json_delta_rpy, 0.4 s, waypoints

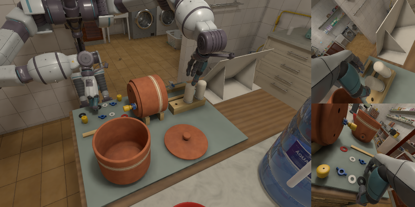R 587 -19 27, 1 0 -100, 97 -26 1, 28, tips 24 24 133, 25 92 135, 9 54 93. L 786 450 207, -7 -15 -99, 89 -45 0, 64, tips 21 -16 153, 30 -100 155, 6 -100 155. Base. Camera 1372 -52 656, -68 35 -64, 44 90 2

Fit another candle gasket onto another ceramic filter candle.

{"right": {"position": {"x": -0.2, "y": -0.2, "z": -16.5}, "rotation": {"roll": 0.1, "pitch": 0.0, "yaw": 0.0}, "thumb": {"thumb_x": 0.0, "thumb_y": 0.1, "thumb_z": 0.0}, "index": {"index_x": -0.5, "index_y": 0.6, "index_z": -0.2}, "middle": {"middle_x": 0.0, "middle_y": 0.1, "middle_z": -0.4}}, "left": {"position": {"x": -0.1, "y": -0.2, "z": 0.1}, "grip": 0.53, "thumb": {"thumb_x": -0.4, "thumb_y": -0.4, "thumb_z": 0.0}, "index": {"index_x": 0.0, "index_y": -0.1, "index_z": 0.0}, "middle": {"middle_x": 0.0, "middle_y": 0.6, "middle_z": 0.0}}, "base": {"forward": -0.2, "left": 0.0, "turn_left": 0.0}}
